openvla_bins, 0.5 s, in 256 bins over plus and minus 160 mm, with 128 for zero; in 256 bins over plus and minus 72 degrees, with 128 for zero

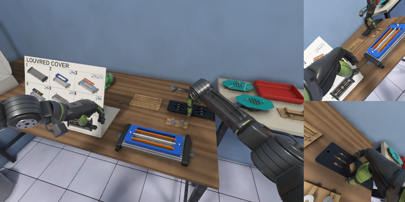R 197 37 737, 1 76 65, 28 -62 73, 79, tips 15 0 125, 24 95 126, 6 95 125, -10 40 60, -21 40 54. L -202 83 527, 16 64 76, -57 68 -46, 15, tips 15 -32 125, 24 -62 126, 7 -61 125, -10 -40 66, -21 -39 60. Base. Camera 526, 0 -77 -64

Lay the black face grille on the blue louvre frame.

112 109 89 128 128 128 172 128 128 128 128 128 128 128 128 128 128 129 126 128 130 125 128 128 128 128 128 128 39 128 128 128 128 128 128 128 128 128 128 128 128 128 128 128 128 128 128
